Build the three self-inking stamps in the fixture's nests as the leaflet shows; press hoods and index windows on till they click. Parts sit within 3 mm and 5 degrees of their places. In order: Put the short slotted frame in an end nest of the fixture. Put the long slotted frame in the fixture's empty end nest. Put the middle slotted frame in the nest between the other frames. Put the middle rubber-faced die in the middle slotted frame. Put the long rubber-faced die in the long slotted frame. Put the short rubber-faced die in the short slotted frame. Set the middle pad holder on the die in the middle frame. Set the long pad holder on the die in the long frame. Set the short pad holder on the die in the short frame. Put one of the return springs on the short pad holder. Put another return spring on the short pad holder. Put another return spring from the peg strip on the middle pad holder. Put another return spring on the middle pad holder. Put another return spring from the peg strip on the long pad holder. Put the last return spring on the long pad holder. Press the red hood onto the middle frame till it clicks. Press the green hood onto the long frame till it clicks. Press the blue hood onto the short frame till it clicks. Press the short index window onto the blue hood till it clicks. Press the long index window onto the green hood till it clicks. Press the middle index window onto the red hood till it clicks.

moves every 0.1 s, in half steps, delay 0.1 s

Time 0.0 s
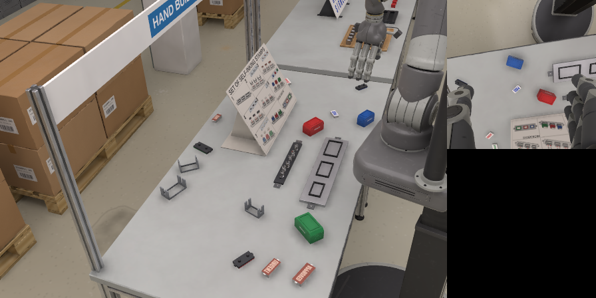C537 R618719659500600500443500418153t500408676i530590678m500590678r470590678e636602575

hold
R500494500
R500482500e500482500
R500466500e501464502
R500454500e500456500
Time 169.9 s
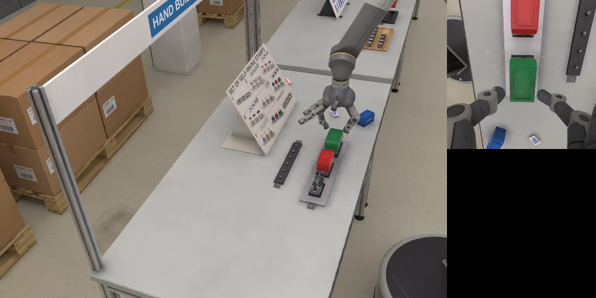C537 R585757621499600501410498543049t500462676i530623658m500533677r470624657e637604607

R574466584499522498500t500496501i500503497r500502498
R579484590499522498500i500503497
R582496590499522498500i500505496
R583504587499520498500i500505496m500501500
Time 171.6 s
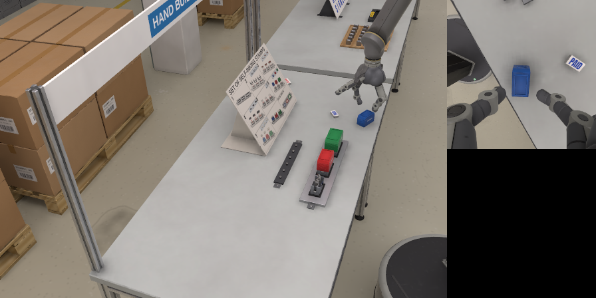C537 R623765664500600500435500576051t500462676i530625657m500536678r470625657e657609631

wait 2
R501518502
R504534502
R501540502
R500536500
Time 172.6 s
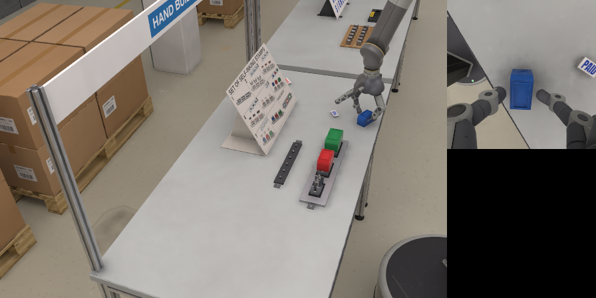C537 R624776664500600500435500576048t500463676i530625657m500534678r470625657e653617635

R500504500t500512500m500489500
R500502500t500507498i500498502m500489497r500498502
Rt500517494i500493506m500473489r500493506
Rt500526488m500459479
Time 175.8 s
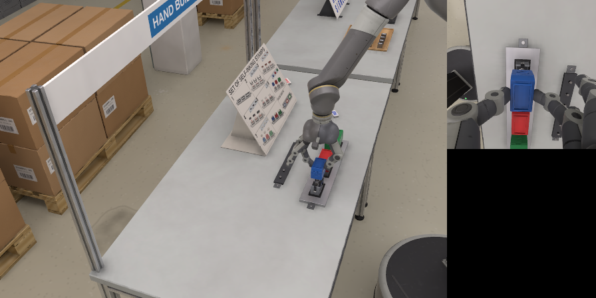C537 R559757563500600501408500539030t500473675i530595677m500526678r470594676e620610574

hold
R501500502
hold
hold
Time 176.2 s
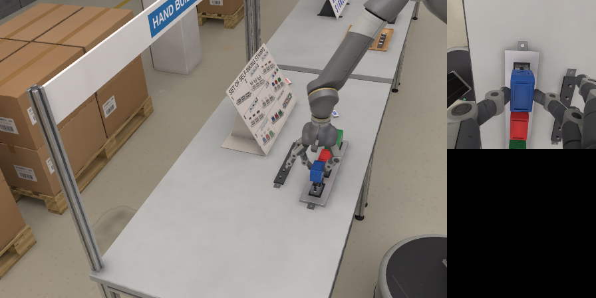C537 R559758562500600500408500539030t500473675i530595677m500526678r470594676e619611574

R502508499503500500500
R503516500504500502500
R502524499
R500526500
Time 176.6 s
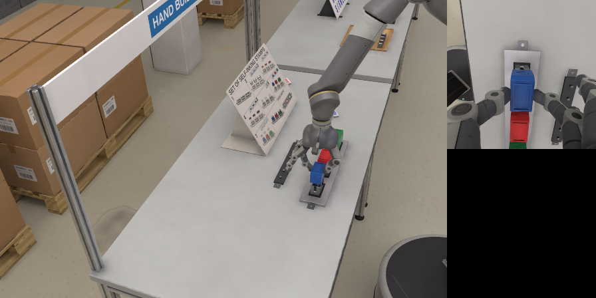C537 R559760562499600502408498539030t500473675i530595677m500526678r470594676e618612573

R501524502
R500520500
R499518498
R500518500
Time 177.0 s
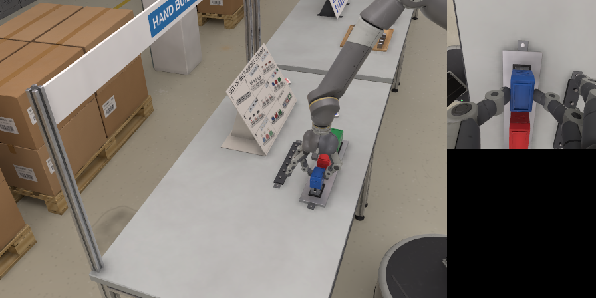C537 R559766562499600502408498539030t500473675i530595677m500526678r470594676e616615572

R501518502
R500518500
R500518500
R500524500
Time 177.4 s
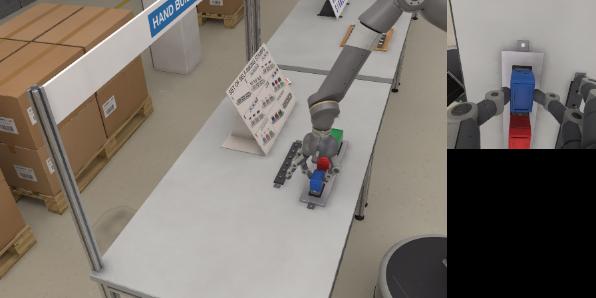C537 R559768562499600501408498539030t500473675i530595677m500526678r470594676e614617572

R500528500
R500528500
hold
hold
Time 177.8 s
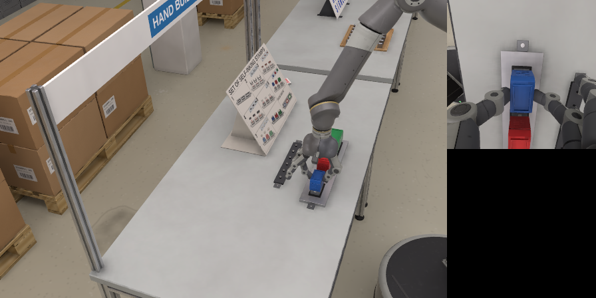C537 R559769562498600501408498539030t500473674i530595677m500526677r470594676e614618572

R500516500
R500506500
R502504499
hold
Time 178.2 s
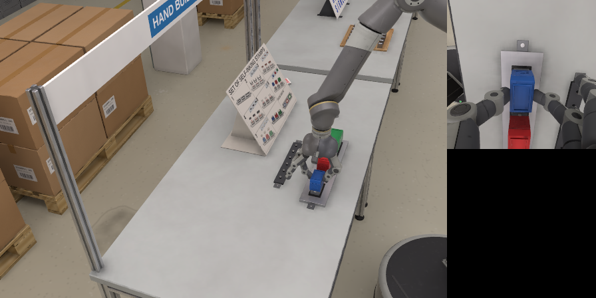C537 R559769562499600502408498539030t500472675i530595677m500525677r470594676e614618572

hold
Rt500523492m500464484
Rt500511499i500505497m500477492r500505498
Rt500488508i500515492m500504505r500515492
Rt500456507i500523486m500538507r500517491
Rt500443502i500523485m500559503r500516490
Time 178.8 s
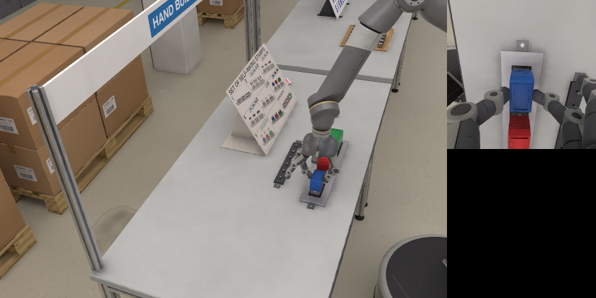C537 R559768562498600502408498539032t500470677i530599674m500526678r470599674e614617572

Rt500447495i500516489m500549499r500516489
Ri500509492m500533493r500514489
Rt500484494i500504496m500516494
Ri500503497
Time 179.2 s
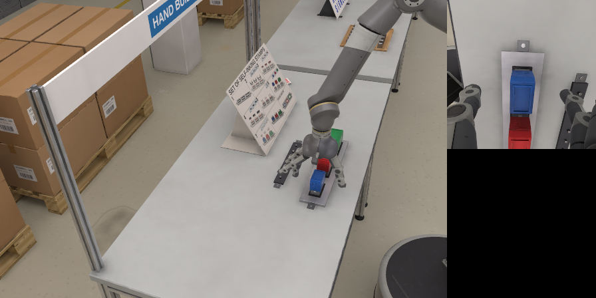C537 R559769562499600502408498539143t500414679i530623659m500580682r470621661e614618571

R500498500t500501498i500504497m500500498
R500486500t500510499m500489500
R501470504m500488500
R507456528500496500500t500511500m500488500
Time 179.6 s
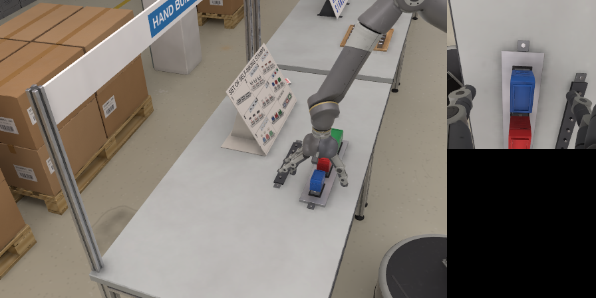C537 R559768562499600502408498539149t500413676i530623658m500585678r470620661e614617572

R517452556500492500500t500509500m500489500e533464546
R528468584500488500500t500508500m500489500
R533488605499484498500t500506500m500489500
R535498614499484498500t500506500m500489500
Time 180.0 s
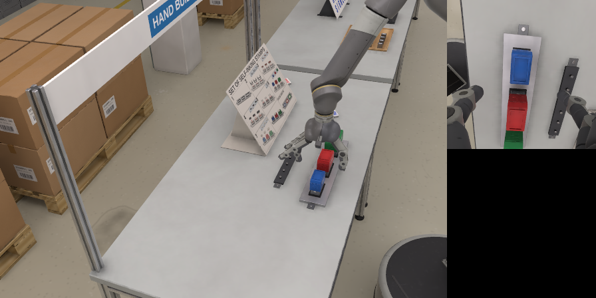C537 R562759573498600502406498533122t500425677i530625657m500570678r470620661e621610580

R536500616499484498500t500507500m500489500
R537500614499484498500t500508499m500488500
R537500614500484500500t500508499m500488500
R535500614502484499500t500509499m500488497
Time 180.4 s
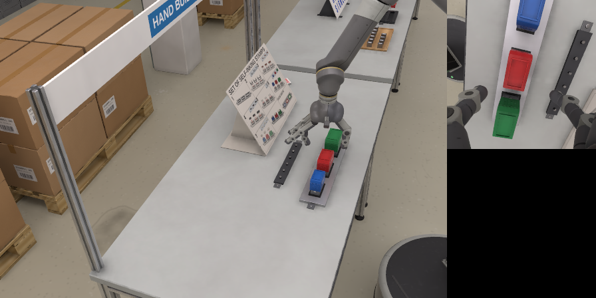C537 R570759599499600501402499521101t500432676i530625657m500556678r470620661e627608597

R535500614502484499500t500509500m500488492
R537500614500484500500t500509500m500488486
R537500614499484498500t500510500m500488485
R536500616499484498500t500509500m500489489e542516569
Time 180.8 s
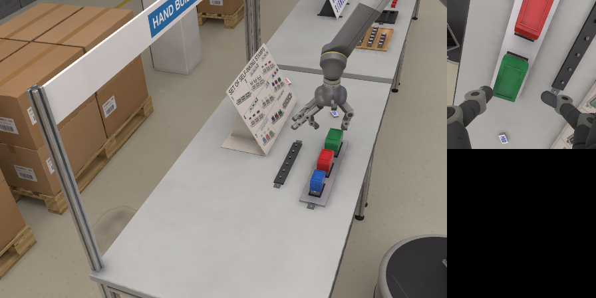C537 R578759624499600501400499508076t500441676i530625657m500540671r470620661e635609612

R535502614500486500500t500511494m500490495e543520565
R536504613502486499500t500512489m500492498e541522559
R536506613502484499500t500512485m500495500
R535514611500484500500t500513486
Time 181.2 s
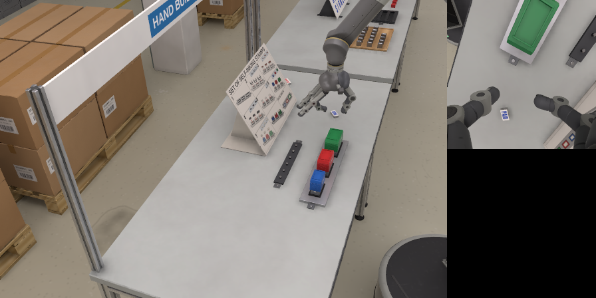C537 R586759650500600500400500496050t500454672i530625657m500528660r470620661e644614626

R534524610500484500500t500510491
R531536597500486500500t500508496
R524546579501488502500t500506499
R515544547503490500500t500494504m500497499
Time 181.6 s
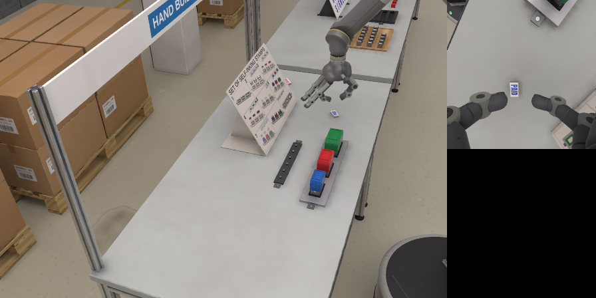C537 R593764674500600499401500483034t500468657i530625657m500525660r470620661e651624639

R507534521503494500500t500503501m500500499r500503497
R501518504m500501500
Rm500501500
Rr500503497
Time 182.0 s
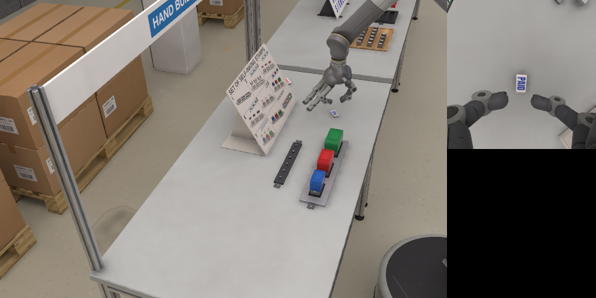C537 R595772681500600500402500478032t500469659i530625657m500525660r470619662e651631643

hold
R499502498r500503497
R499520498r500503497
R500538500r500503497
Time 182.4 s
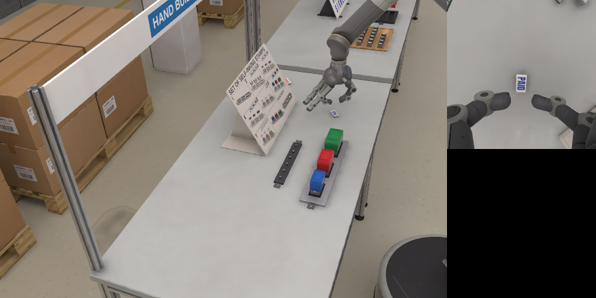C537 R595772680500600500402500478030t500472658i530625657m500525660r470618663e651630643

R500546500
R497544500r500505496
R499536498
R500526500t500504500m500496501r500509492
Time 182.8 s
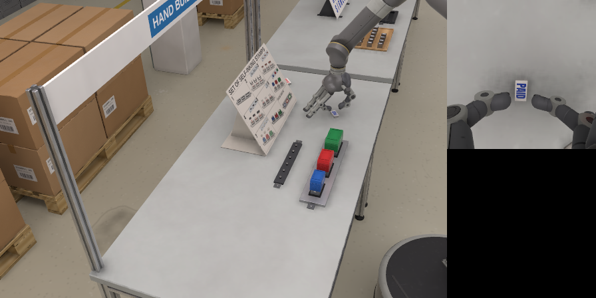C537 R595781680500600500402500478030t500472658i530625657m500525660r470616664e649637645

R501516502t500505500
R501510502m500495500
Rt500504500m500494500
Rt500503500m500494500
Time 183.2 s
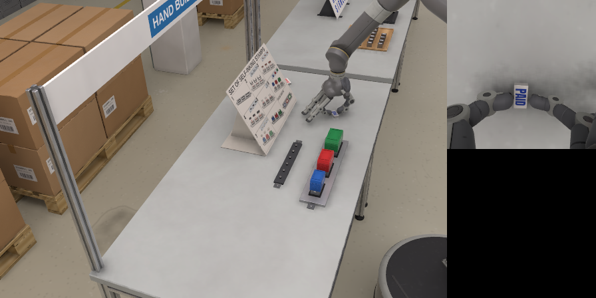C537 R595786681500600500402500478022t500476658i530625657m500522661r470621660e648640645

Rt500503500m500495500
Rt500504500m500494500
Rt500499499m500499499
Rt500502498i500497502m500494497r500502498
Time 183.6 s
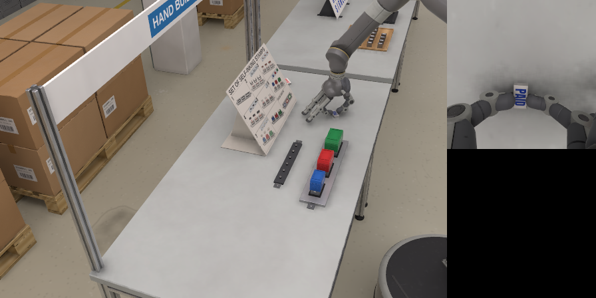C537 R595786681500600500402500478015t500479659i530625657m500516661r470621660e648640645

Ri500496503r500501499
Rt500504498i500495505m500494497r500500499
R500494500t500505498i500495504m500493497r500499500
R500482497i500494505
R498464494500502500500t500506497m500492496r500502499
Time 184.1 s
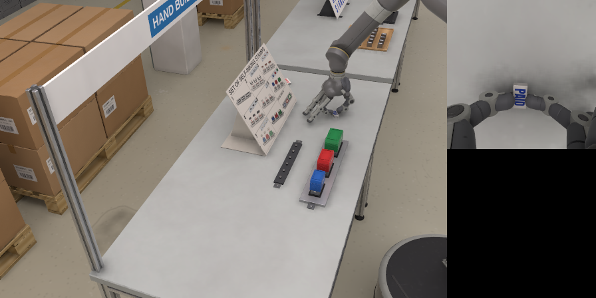C537 R595785681500600500402500478014t500478658i530618662m500515660r470616664e648640645

R492440475500506500500i500495503m500491496r500503498
R485422450500512500500
R474428418499516498500t500507496i500496502m500489495e490428454
R466444393499518498500t500508496i500497502m500488494r500499501e478438445
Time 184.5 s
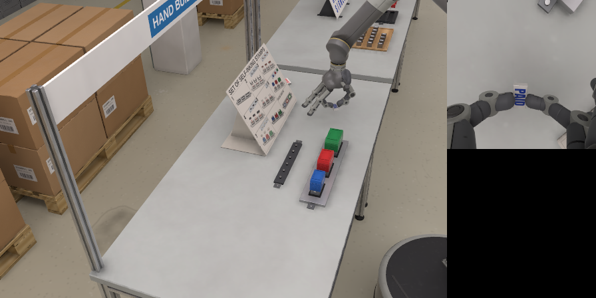C537 R592771673499600501401499485014t500478658i530612666m500515660r470618663e648629640

R462460381499518498500
R461470377499518498500t500509495i500497502m500487493r500498501
R462480376499518498500
R459486375500516500500t500510495i500497502m500485492r500499501
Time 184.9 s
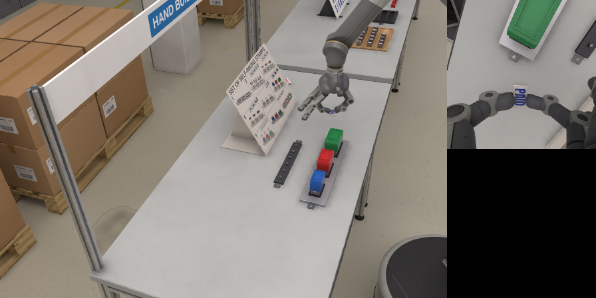C537 R584763646500600501400500499014t500478659i530610668m500515661r470615665e642616627

R459492375500516500500i500497502r500495503
R461494374499516498500t500511494i500497502m500484491r500494504
R461494374497518500500i500497502m500483491r500496503
R461496377498518501500t500512493i500497502m500483490r500495503
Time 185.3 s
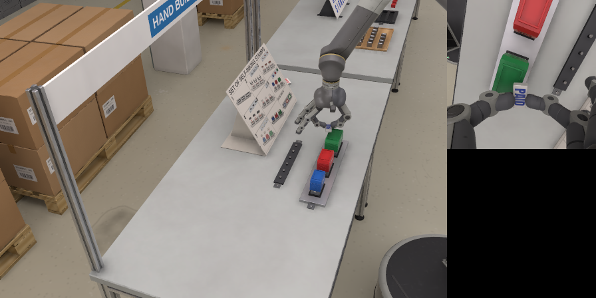C537 R575761618500600501401500512014t500478659i530606670m500515661r470610668e632611610

R461498377500516500500e464496428
R461498374500516500500t500513493i500497502m500481489r500497502e466500427
R460498373500518500500i500497502r500496502e469502425
R459496375500518500500t500514492i500497502m500480488r500496502
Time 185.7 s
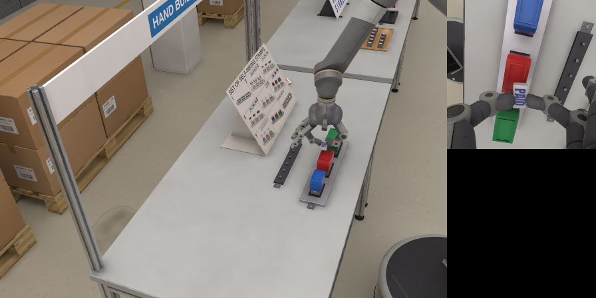C537 R567760591500600501403500526014t500478659i530603672m500515661r470607670e625610594

R464496384498514501500
R469498396498512501500t500515491i500497501m500478487r500496502
R477498425500510500500i500497501m500478486r500495502
R486498455500506500500
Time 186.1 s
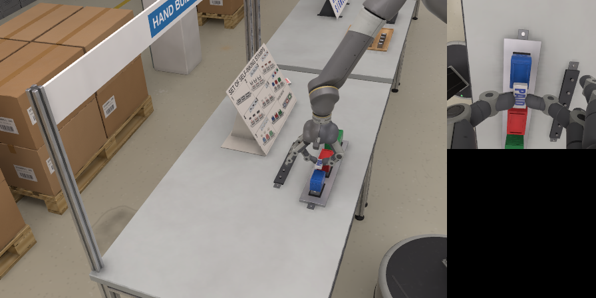C537 R560760566500600501407500537014t500478659i530600674m500515661r470602673e619612578

R493500479t500516490i500497501m500476485r500496502
R497500497498502501500
Ri500497501r500497501
hold
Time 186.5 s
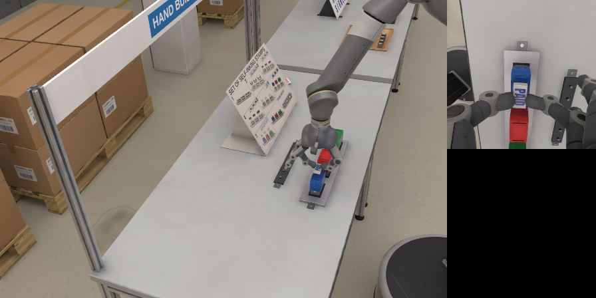C537 R558760562500600500408500539014t500478659i530596675m500515661r470597675e618612573

R500502500
R500512500498500501500
R500524500496500501500
R500524500
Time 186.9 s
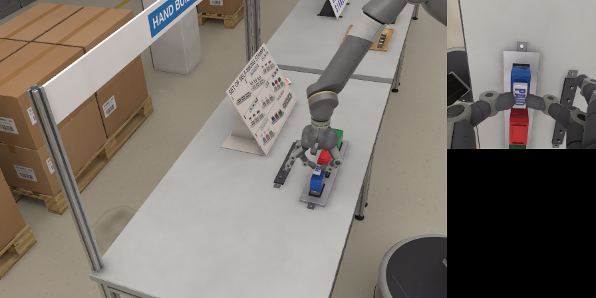C537 R558761562499600499408500539014t500478659i530595676m500515661r470595676e617613574

R500516500
R500512500
R500516500
R500518500
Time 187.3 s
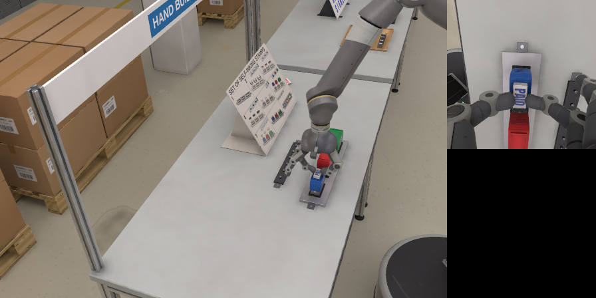C537 R558765562499600498408500539014t500478659i530595676m500516661r470595676e615616575

R500522500
R500528500
R500530500
R502530499
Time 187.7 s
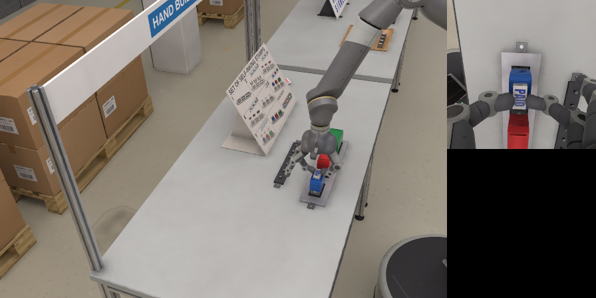C537 R558766562499600498408500539015t500478657i530595676m500516659r470595676e615617575

hold
hold
R503526500500500500500
hold
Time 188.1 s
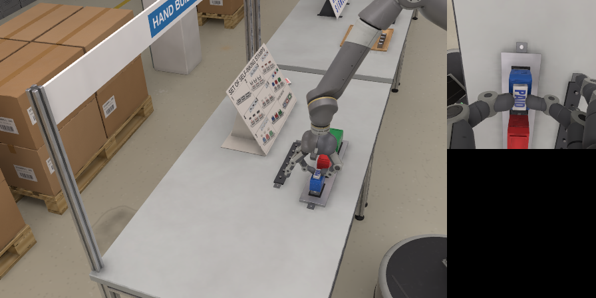C537 R558766562499600498408499539015t500478656i530595676m500516659r470595676e614617575

hold
R500516500
R500506500t500512495m500481491
R502504499t500504498m500493497
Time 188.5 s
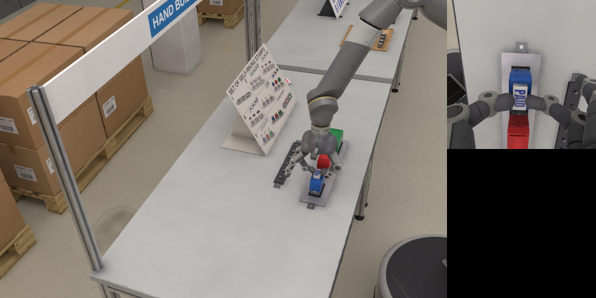C537 R558766562499600498408499539015t500478657i530595676m500516659r470595676e615617575

Rt500499500m500501500
Rt500498499m500502499
Rt500496500m500504500
Rt500495500m500505500
